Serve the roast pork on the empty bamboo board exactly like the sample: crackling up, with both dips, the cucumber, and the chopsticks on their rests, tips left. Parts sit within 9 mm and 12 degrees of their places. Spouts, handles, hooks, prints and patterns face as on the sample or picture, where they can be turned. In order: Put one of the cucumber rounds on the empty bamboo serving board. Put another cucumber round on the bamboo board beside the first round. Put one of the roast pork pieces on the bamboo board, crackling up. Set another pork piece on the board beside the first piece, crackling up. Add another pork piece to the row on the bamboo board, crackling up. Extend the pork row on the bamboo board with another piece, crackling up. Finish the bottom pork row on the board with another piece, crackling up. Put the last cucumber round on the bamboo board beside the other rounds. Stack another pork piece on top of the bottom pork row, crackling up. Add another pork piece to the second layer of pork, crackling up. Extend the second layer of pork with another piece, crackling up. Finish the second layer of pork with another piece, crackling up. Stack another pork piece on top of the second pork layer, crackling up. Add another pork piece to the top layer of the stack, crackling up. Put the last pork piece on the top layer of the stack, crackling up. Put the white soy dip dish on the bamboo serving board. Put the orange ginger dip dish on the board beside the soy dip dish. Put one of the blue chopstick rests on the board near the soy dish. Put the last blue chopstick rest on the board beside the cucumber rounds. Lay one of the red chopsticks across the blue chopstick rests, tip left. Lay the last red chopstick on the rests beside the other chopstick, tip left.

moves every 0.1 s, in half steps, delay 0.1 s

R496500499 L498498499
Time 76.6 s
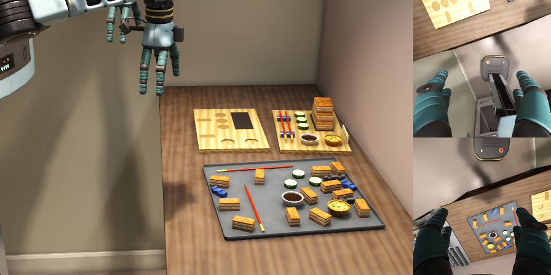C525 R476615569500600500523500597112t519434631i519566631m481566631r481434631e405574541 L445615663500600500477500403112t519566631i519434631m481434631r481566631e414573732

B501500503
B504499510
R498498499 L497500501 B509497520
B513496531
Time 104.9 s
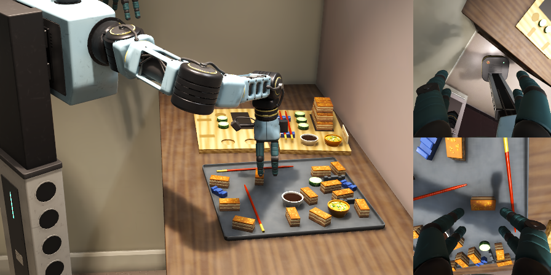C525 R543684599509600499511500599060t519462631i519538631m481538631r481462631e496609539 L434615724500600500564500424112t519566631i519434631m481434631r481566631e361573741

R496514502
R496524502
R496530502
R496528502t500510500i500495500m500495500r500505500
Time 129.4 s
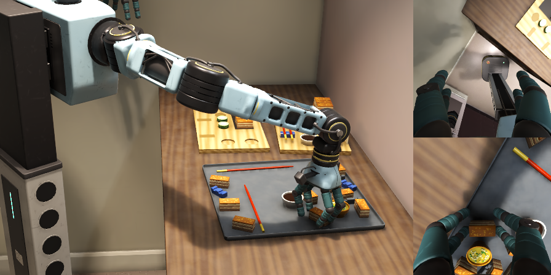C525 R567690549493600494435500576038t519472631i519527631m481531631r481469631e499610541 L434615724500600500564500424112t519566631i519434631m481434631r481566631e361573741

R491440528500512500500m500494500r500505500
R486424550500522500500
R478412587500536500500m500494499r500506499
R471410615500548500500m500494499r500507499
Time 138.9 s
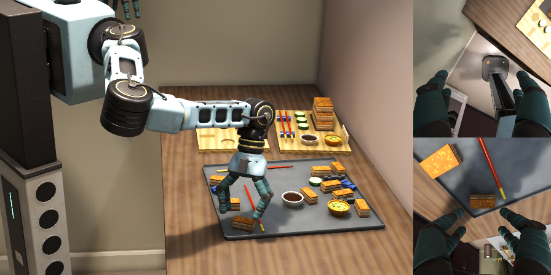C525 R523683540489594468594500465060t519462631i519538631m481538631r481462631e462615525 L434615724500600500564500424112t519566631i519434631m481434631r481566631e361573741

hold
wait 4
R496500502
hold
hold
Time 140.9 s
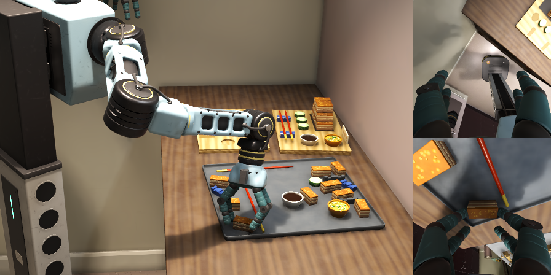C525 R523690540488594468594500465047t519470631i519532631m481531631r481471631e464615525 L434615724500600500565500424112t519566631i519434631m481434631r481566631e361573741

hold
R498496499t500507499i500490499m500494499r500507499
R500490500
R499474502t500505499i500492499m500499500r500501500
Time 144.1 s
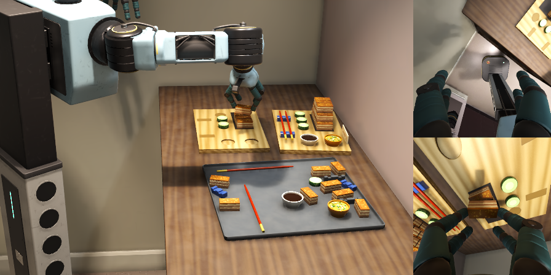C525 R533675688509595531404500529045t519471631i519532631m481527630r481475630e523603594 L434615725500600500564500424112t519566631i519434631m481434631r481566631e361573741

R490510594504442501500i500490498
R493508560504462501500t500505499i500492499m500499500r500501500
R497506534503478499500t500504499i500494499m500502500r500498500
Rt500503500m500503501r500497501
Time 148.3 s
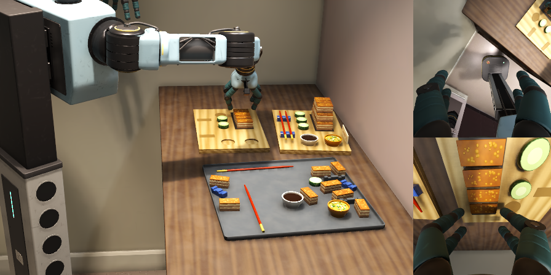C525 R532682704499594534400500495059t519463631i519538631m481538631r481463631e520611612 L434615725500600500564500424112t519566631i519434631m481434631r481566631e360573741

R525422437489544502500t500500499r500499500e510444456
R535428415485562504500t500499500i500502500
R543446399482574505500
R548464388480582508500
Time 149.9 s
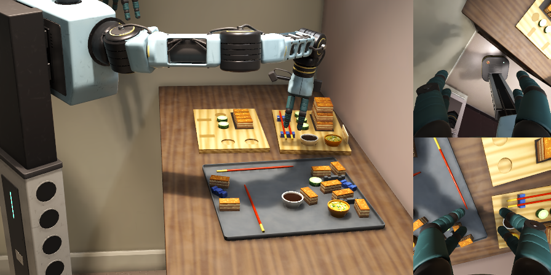C525 R565666630488599504526499597057t519464631i519537631m481537631r481464631e520600573 L434615724500600500565500424112t519566631i519434631m481434631r481566631e360573741

R550532382508586517500
R548546381511584517500
R547558382513584513500
R545560388512580511500
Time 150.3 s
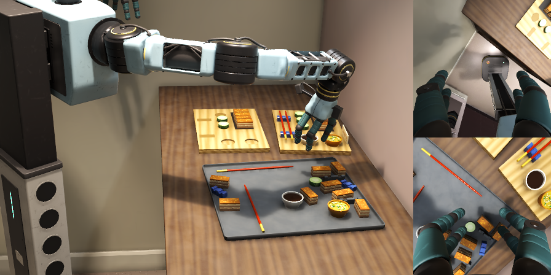C525 R574672609482597518571500570057t519464631i519537631m481537631r481464631e517604565 L434615724500600500565500424112t519566631i519434631m481434631r481566631e360573741

R537556405512568508500
R528546425509554504500
R518530452506534502500
R509514472504520501500
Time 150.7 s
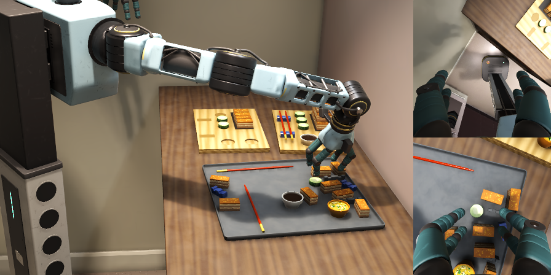C525 R581682593487594531593501536057t519464631i519537631m481537631r481464631e515609562 L434615724500600500565500424112t519566631i519434631m481434631r481566631e360573741

R502504489
hold
hold
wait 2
R496498502
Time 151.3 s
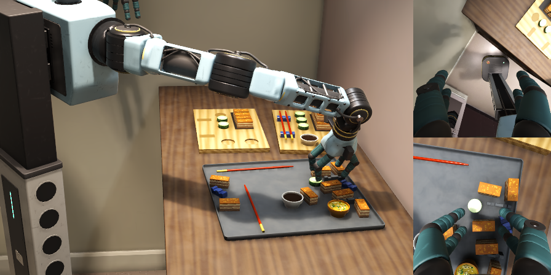C525 R582684591489594533595500531057t519464631i519537631m481537631r481464631e515610561 L434615724500600500564500424112t519566631i519434631m481434631r481566631e361573741

R495496504
hold
hold
hold
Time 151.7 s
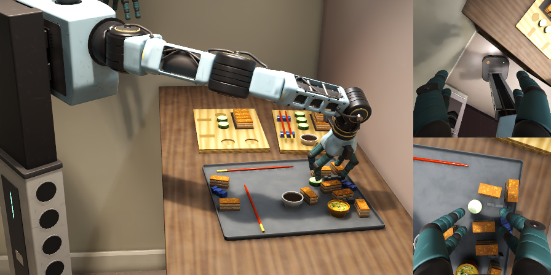C525 R582683591489594533595500531057t519464631i519537631m481537631r481464631e515610561 L434615724500600500564500424112t519566631i519434631m481434631r481566631e361573741

R500508500498500499500
R502516501
R502524501498498499500e508506520
R501524503t500505500i500495500m500495500r500505500e508506520
R499518502e504502515
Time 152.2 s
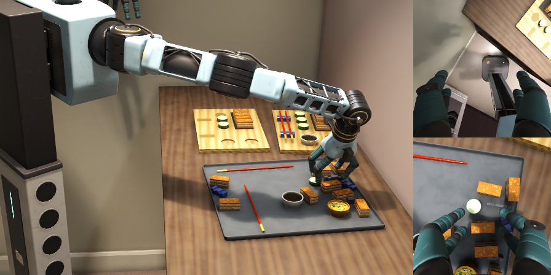C525 R582686591489594532595500531057t519464631i519537631m481537631r481464631e516611563 L434615724500600500564500424112t519566631i519434631m481434631r481566631e361573741

R497510501t500505500i500495500m500495500r500505500
Rt500505500i500495500m500495500r500505500
Rt500501500i500498500m500498500r500502500
Rt500504499i500493499m500493499r500507499
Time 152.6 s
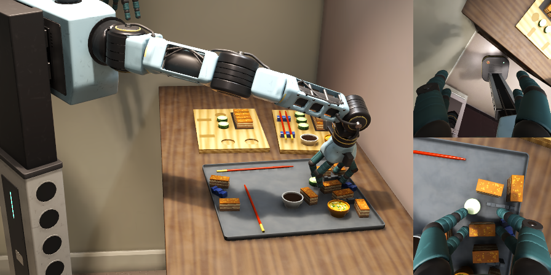C525 R582689592489594532595500532046t519469631i519532631m481532631r481468631e516611565 L434615724500600500564500424112t519566631i519434631m481434631r481566631e360573741

Rt500504500i500493499m500492499r500508499
Rt500505499i500492498m500490498r500510498
Ri500494499
R498496499t500498501i500503501m500498500r500502500
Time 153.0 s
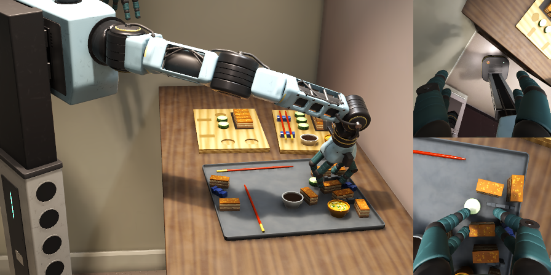C525 R582689592489594532595500532035t519474630i519525630m481530631r481470631e516611565 L434615724500600500565500424112t519566631i519434631m481434631r481566631e361573741

R497490501t500497501m500497500r500502500
R496476502r500503500
R494460506m500496500r500504500
R488440521500502500500m500495500
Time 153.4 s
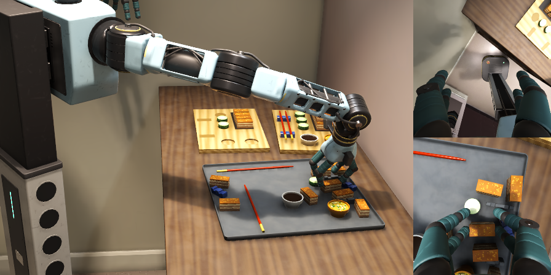C525 R582687592489594532595500532038t519472631i519527631m481531631r481469631e516611564 L434615724500600500564500424112t519566631i519434631m481434631r481566631e361573741

R479422542r500505500
R466412573500504500500
R455410597500506500500m500494499r500506499
R444418617500508500500r500507499
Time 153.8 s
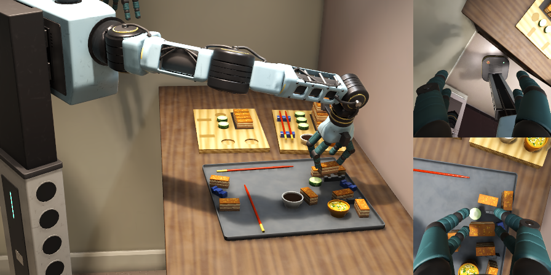C525 R580675598490594532595500530039t519472631i519528631m481531632r481469632e514606559 L434615724500600500564500424112t519566631i519434631m481434631r481566631e361573741

R441432629500508500500m500493499
R439452635502508501500r500507499
R438472636502508501500m500492499r500508499e517482533
R438486636502508501500r500508498
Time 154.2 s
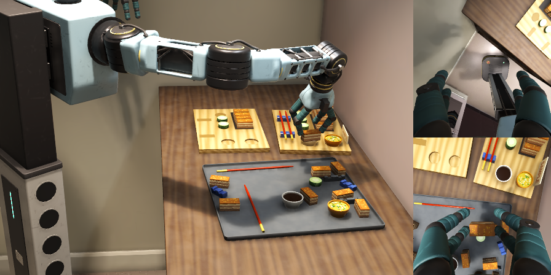C525 R570663620492594532597500525039t519472631i519528631m481530632r481470632e513603557 L434615724500600500565500424112t519566631i519434631m481434631r481566631e361573741

R436494635502506501500
R436498635503508499500m500491498r500509498
R436500635503508499500
R438500636502508501500r500509498e527484585
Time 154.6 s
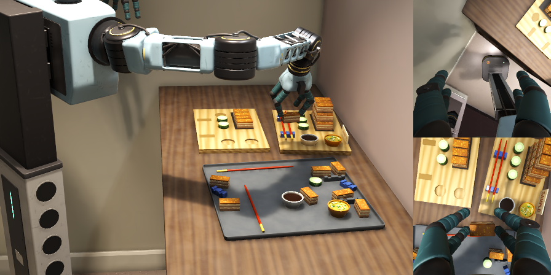C525 R560661645493594533598500521039t519472631i519528631m481530632r481470631e517601566 L434615724500600500564500424112t519566631i519434631m481434631r481566631e361573741

R438502636502508501500m500490498e525482596
R438504636502508501500r500510498e519482602
R436510635503508499500
R436522635503508499500
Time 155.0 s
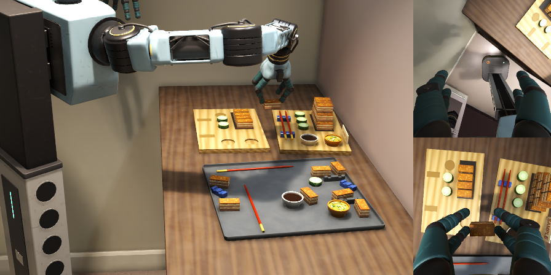C525 R549662669495594533599500516039t519472631i519528631m481530631r481470631e521598581 L434615725500600500564500424112t519566631i519434631m481434631r481566631e361573741

R438536636503508499500m500489498r500511498
R440550633502508501500m500489497
R442558627502508501500e481524626
R451556607m500488497
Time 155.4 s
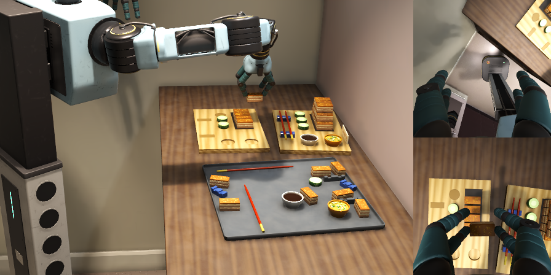C525 R539667693496594533599500511039t519472631i519528631m481530631r481470631e522599602 L434615725500600500564500424112t519566631i519434631m481434631r481566631e360573741

R459546583501504498500
R473532554r500512497
R483518529
R492508512503502499500m500488497r500513497
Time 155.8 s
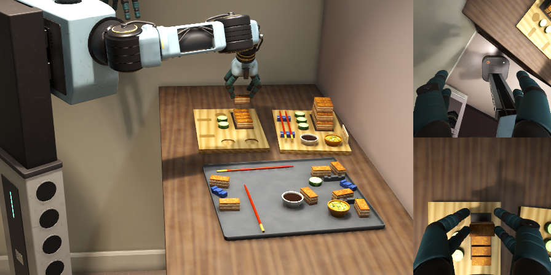C525 R531675710497594533600500508039t519472631i519528631m481529631r481470631e518603619 L434615725500600500564500424112t519566631i519434631m481434631r481566631e360573741

hold
Rm500487497
R499500497
Rr500513497
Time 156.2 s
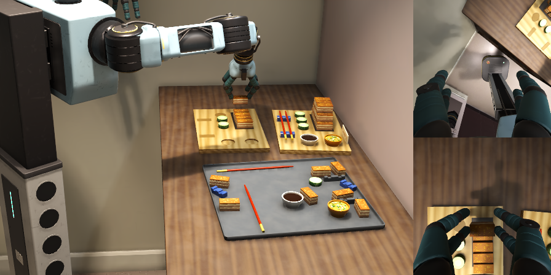C525 R530677711498594534600500507039t519472631i519528631m481529631r481471631e517604620 L434615725500600500565500424112t519566631i519434631m481434631r481566631e360573741

Rr500514497
Rm500486497
R501500496
R502500494
Rr500515497
Rm500485497
hold
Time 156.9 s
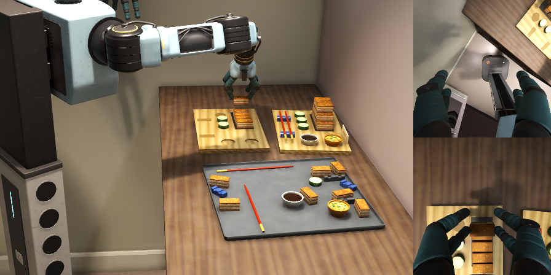C525 R531677711498594534600500507039t519472631i519528631m481529631r481471631e517604620 L434615725500600500564500424112t519566631i519434631m481434631r481566631e360573741

hold
R498508496r500515497
R497518498
R497528498m500484497r500516497
R497534498
R497534498
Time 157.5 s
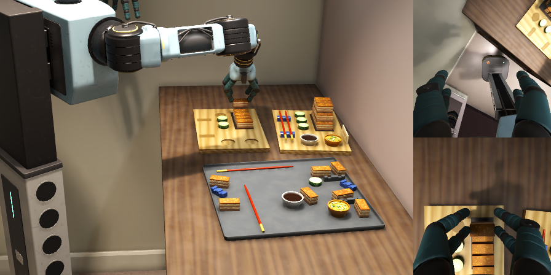C525 R530680711498594534600500507039t519472631i519528631m481529631r481471631e517606620 L434615725500600500564500424112t519566631i519434631m481434631r481566631e360573741

R498528496
R499518497
R499510497t500494500i500507500m500490498r500510497
Rt500490500i500510500m500495499r500506498
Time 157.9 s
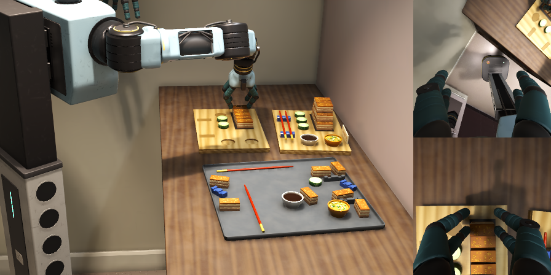C525 R530685711498594534600500507039t519472631i519528631m481529631r481471632e517609621 L434615725500600500564500424112t519566631i519434631m481434631r481566631e360573741

Rm500496499r500504498
Rt500495500m500498499r500503499
Rm500499499r500502499
Rm500500499r500500499
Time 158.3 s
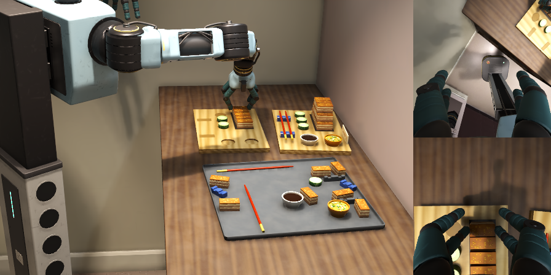C525 R530686711498594534600500507058t519463631i519537631m481531631r481470631e517609621 L434615725500600500565500424112t519566631i519434631m481434631r481566631e360573741

Rm500500499r500499499
Rm500501499r500498500
Rm500502500r500497500
Rm500503500r500497501
Rm500505501r500496501
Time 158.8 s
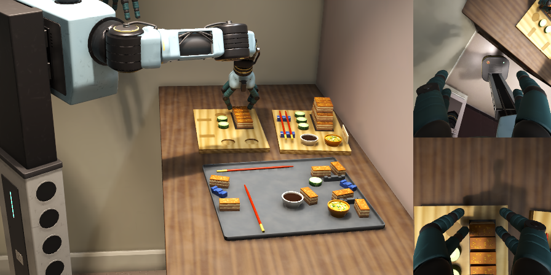C525 R530686711498594534600500507059t519462631i519537631m481533630r481467630e517609621 L434615725500600500564500424112t519566631i519434631m481434631r481566631e360573741

Rr500496501
hold
hold
Rm500501500
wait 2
R498496499
R499490497
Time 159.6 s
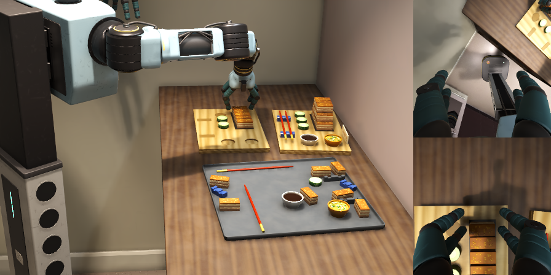C525 R530686711498594534600500507059t519462631i519537631m481537631r481463631e517609621 L434615725500600500564500424112t519566631i519434631m481434631r481566631e360573741

R499476494
R502460489500496500500t500505500i500495500m500495500r500505500
R506440473498486499500e511468476 Le502500501
R516426451496474499500t500505500i500495500m500495500e514462457
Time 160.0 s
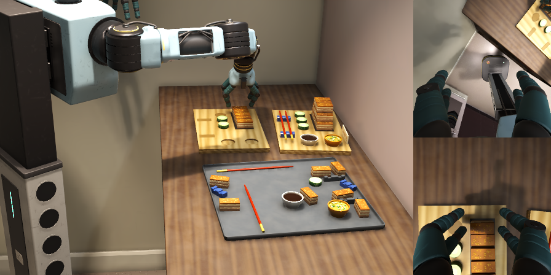C525 R530682711498594534600500508057t519463631i519537631m481537631r481463631e517607620 L434615725500600500564500424112t519566631i519434631m481434631r481566631e360573741

R528424418494458498500t500501500i500498500e520464434
R540428390493444500500t500505499i500492499m500492499r500508499
R547444368491432499500t500502500i500497500m500497500r500504500
R551462359492424497500t500506500i500492499m500492499r500508499
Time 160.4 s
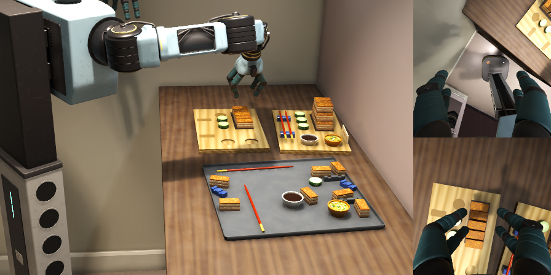C525 R535670698492595530595499530048t519468631i519532631m481531631r481468631e521601609 L434615725500600500565500424112t519566631i519434631m481434631r481566631e360573741

R552480354491422496500t500500501i500502500m500502500r500498500e507498418
R551492351491420496500t500499500e502500425
R550498353490420493500e499500432
R550500353493420493500e497506433
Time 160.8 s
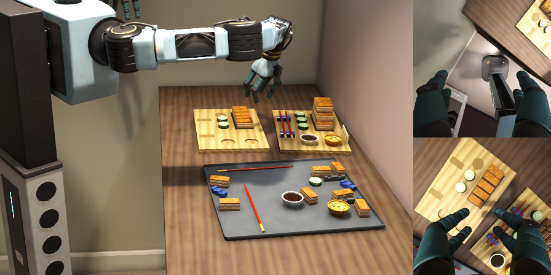C525 R544664673483596520572499570042t519471631i519529631m481529631r481472631e522600593 L434615724500600500565500424112t519566631i519434631m481434631r481566631e360573741

R550500353493422493500e492506432
R551504351494422491500e489506433
R550512353494422491500e486504435
R548524352495422489500e484508437
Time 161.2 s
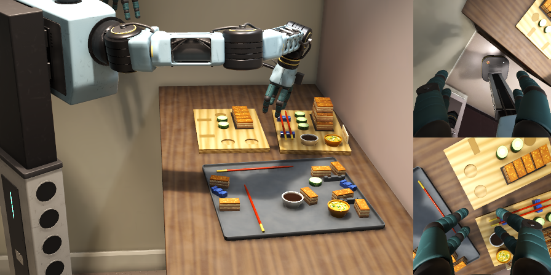C525 R553665647481598508531498595045t519469631i519531631m481530631r481470631e521601579 L434615724500600500564500424112t519566631i519434631m481434631r481566631e360573741

R548542352497422491500
R548556352499422490500
R548566352499422490500
R547566358499424490500
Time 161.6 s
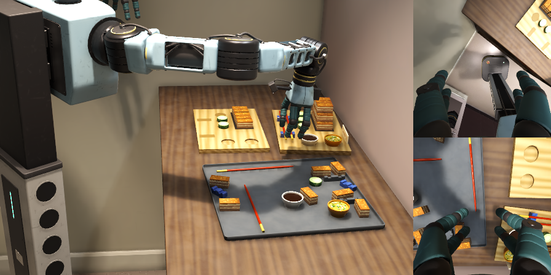C525 R562671621485599499483498599045t519469631i519531631m481531631r481470631e518603567 L434615724500600500565500424112t519566631i519434631m481434631r481566631e360573741

R539560377498434492500
R530548400500448493500
R520530434501466496500
R511516462501480496500
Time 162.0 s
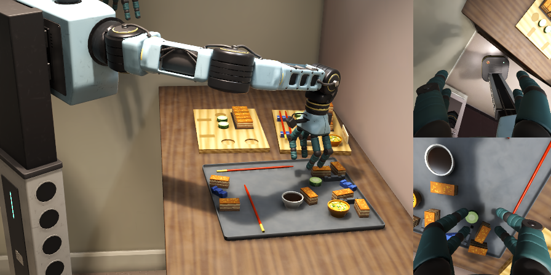C525 R570682599491600495445499584045t519469631i519531631m481531631r481470631e514607559 L434615724500600500565500424112t519566631i519434631m481434631r481566631e361573741

R504506483
hold
hold
hold
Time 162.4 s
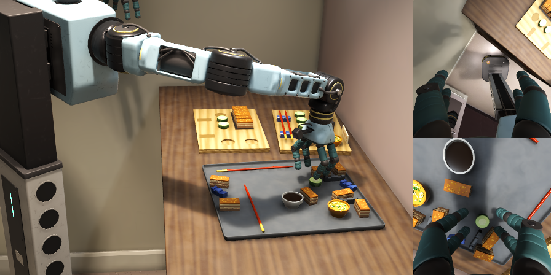C525 R572684594494600495438500578045t519469631i519531631m481531631r481470631e513607557 L434615724500600500565500424112t519566631i519434631m481434631r481566631e361573741

hold
hold
R496498502
hold
R496498502
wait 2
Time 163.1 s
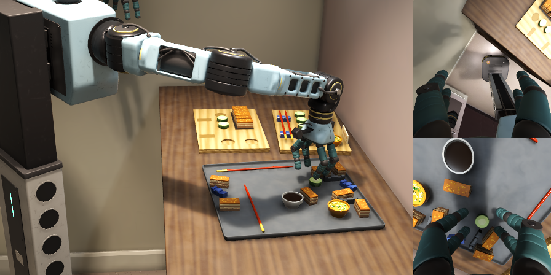C525 R571684594494600495438500578045t519469631i519531631m481531631r481470631e513607557 L434615724500600500564500424112t519566631i519434631m481434631r481566631e361573741

R497506501
R497516501
R500528500499498502500
R500534500
R498534499
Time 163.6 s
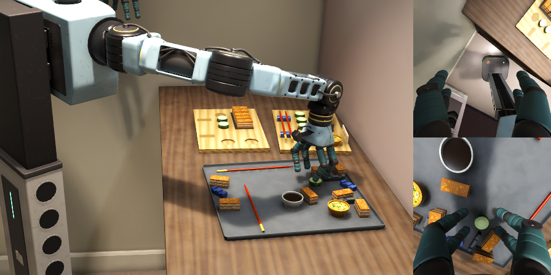C525 R572687594493600495438500578045t519469631i519531631m481531631r481470631e513608558 L434615724500600500564500424112t519566631i519434631m481434631r481566631e361573741

R497528501t500505500i500495500m500495500r500505500
R496518499i500490500e504498508
R497508501t500505500i500496500
Rt500505500i500496500m500495500r500505500
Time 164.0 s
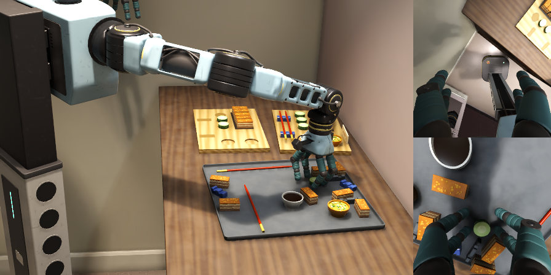C525 R572693594493600494437500578039t519473631i519527631m481528631r481472631e514609560 L434615724500600500564500424112t519566631i519434631m481434631r481566631e361573741

Rt500505500i500497500m500495500r500505500
hold
Rt500503499i500495499m500496499r500505499
Rt500504499i500493498m500492498r500508498
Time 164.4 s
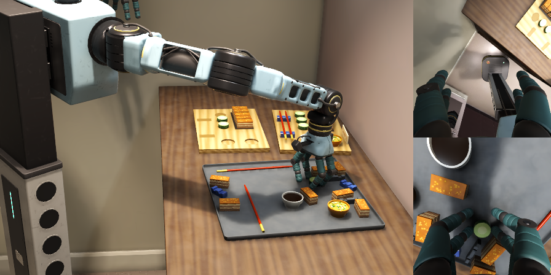C525 R572693594493600494437500578028t519478631i519523631m481524631r481477631e515609561 L434615724500600500565500424112t519566631i519434631m481434631r481566631e361573741

hold
R498496499t500504499i500494499m500491498r500509498
R497490501t500498501i500504502m500498500r500501500
R496476502500502500500i500505502
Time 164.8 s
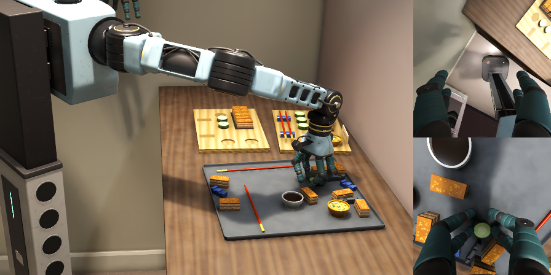C525 R572693594493600494437500578018t519482630i519516629m481522631r481478631e515609561 L434615724500600500565500424112t519566631i519434631m481434631r481566631e361573741

R493460507500504500500r500502500
R483440525500510500500m500497500
R472424546500516500500r500503500
R455414578500528500500m500496500
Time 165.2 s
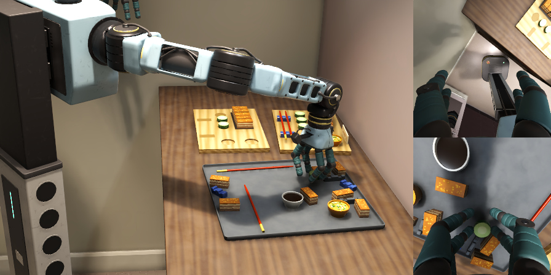C525 R571687596493600495439500579025t519479631i519521631m481523631r481477631e514607559 L434615724500600500565500424112t519566631i519434631m481434631r481566631e361573741

R442412605500536500500r500504499
R431424625500544500500m500496499
R426442636502548501500m500496499r500505499e522478546
R424462639502550501500m500495499r500505499
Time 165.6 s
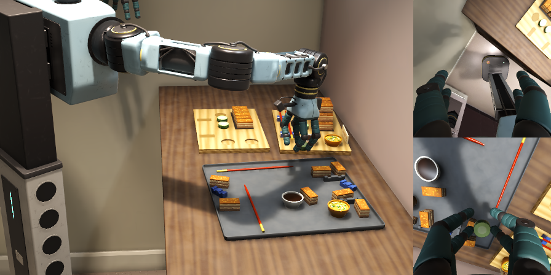C525 R562672613493600496456500590025t519479631i519521631m481523632r481477632e514604560 L434615724500600500565500424112t519566631i519434631m481434631r481566631e361573741

R424478639502550501500
R421490640502550501500r500506499
R421496640502550501500m500494498e527486590
R420498641502550501500r500506498
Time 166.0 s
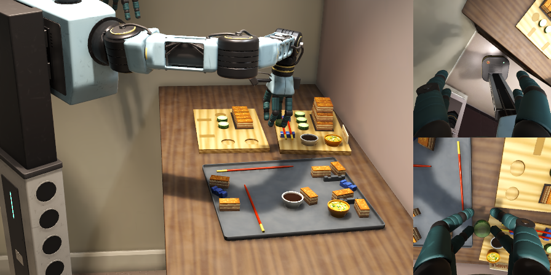C525 R549667637492600499486500599025t519479631i519521631m481523632r481477632e519602570 L434615724500600500564500424112t519566631i519434631m481434631r481566631e361573741

R423500641502550501500r500506498
R421502640502550501500m500494498r500507498
R421508640502550501500e503500618
R421522640502550501500m500493498r500507498e493502625
